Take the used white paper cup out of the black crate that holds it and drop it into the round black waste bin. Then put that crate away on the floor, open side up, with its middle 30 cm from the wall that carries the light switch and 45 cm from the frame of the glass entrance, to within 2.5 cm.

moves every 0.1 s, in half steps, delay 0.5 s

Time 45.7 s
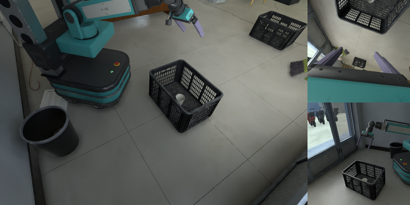C551 R563606470562573528442519579128e497562458

hold
R501504498498498499500
R501512498494496498500
R505526496488494497500
R506542494482490495500
R508558491475484494500
R509568489469480492500
R509574489467478493500
R509576489467478493500
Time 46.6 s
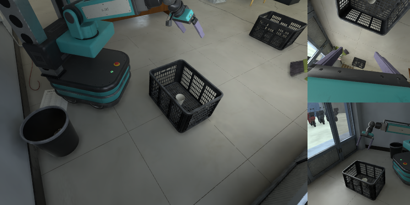C551 R563608469562574527440522577128e497563458

R509576489467480496500
R509576489467480496493
R509574486466478498500
R507576488468478499475
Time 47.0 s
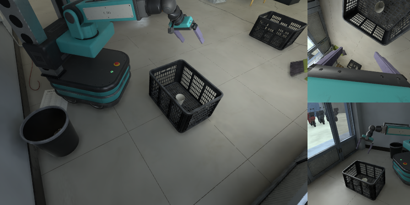C551 R565620467563575520433539564128e498571461

R506576490468478499500
R505578489468478499468
R505576489468478499500
R504576490468478499500
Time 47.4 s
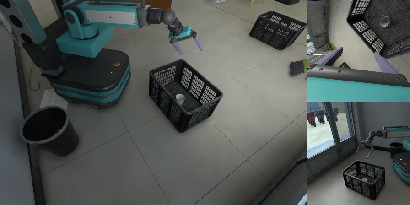C551 R567636465563577512427554541128e499583464

R501578491467478500500
R501578491466478502500
R502576489466478502500
R500576488466478502500
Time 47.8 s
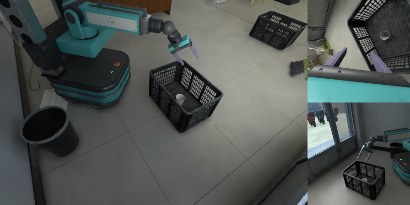C551 R568652463563578504423562515096e500596466

R499578490467478503500
R500578493468480506500
R501578491468480506500
R499576490467478508500
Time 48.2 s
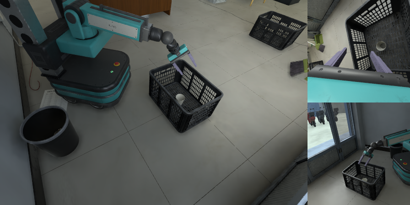C551 R569669461563578495422562487096e501609470

R499576490467478508500
R498576492468480510500
R498578492468480510500
R499578490468480510500
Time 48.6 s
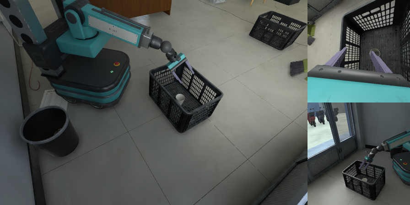C551 R569685459562577486425553461096e502623473

R498578492468478513500
R498576492470480514500
R498570492473482513500
R498562492475484513500
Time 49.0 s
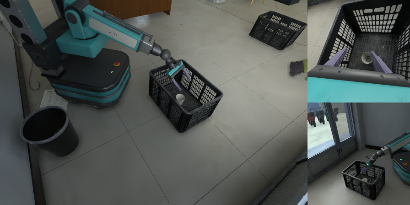C551 R569701457560577478430537438096e503637476

R497548493481486512500
R498532496487492509500
R498516499493496503500
R500506500
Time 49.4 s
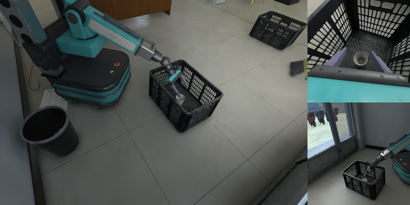C551 R569717455558576469439515422096e506651479

hold
hold
R501508498500500500497
R504518498
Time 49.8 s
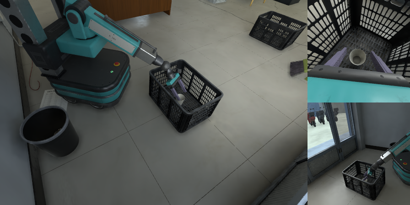C551 R568726454555576464445501416096e508661481

R507534497
R508548495
R510556495
R510554495500500500497
R507540497
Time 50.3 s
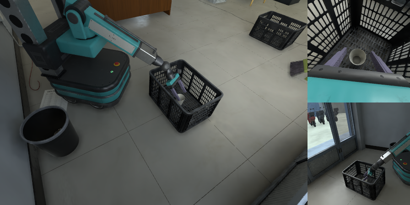C551 R568727454555575464446500416096e508662481

R504524498502500501497
R503512499
R500504500500500500497
hold
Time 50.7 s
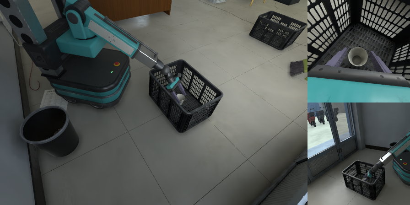C551 R570736453555575464445500416093e510670481

R500500500500500500497
hold
R500500500500500500497
hold
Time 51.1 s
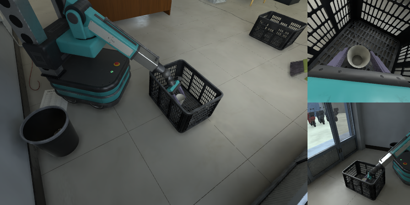C551 R571743452555576465445500416087e512676480

R500500500500500500497
hold
R500500500500500500497
hold
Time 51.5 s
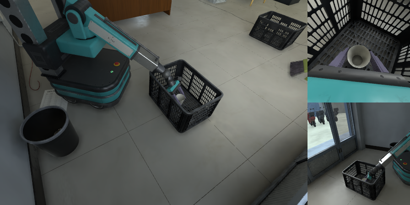C551 R571743452555575464445500416081e512676480

R500500500500500500497
hold
R500494500
R500486500
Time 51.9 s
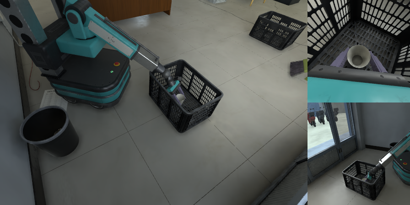C551 R571743452555575464445500416075e512676480

R500472500500500500497
R500454500
R500434500
R500418500
R500416500500500500497
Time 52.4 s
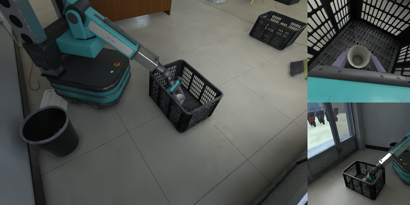C551 R571742452555575464445500416070e512676480

R500424500
R501442498
R501462498
R500480500500500500497
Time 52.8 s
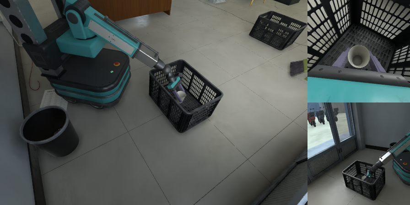C551 R571731452555575464445500416069e511667480

hold
hold
hold
R499490494498498499497
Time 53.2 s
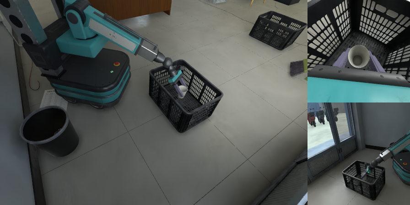C551 R571717452555576465445501416067e510654480

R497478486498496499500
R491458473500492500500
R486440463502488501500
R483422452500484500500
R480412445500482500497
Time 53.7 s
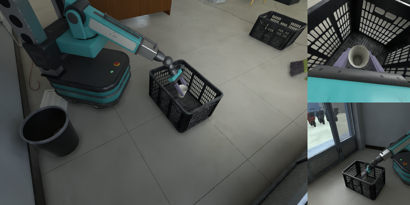C551 R571715452555576465445501416065e510651480

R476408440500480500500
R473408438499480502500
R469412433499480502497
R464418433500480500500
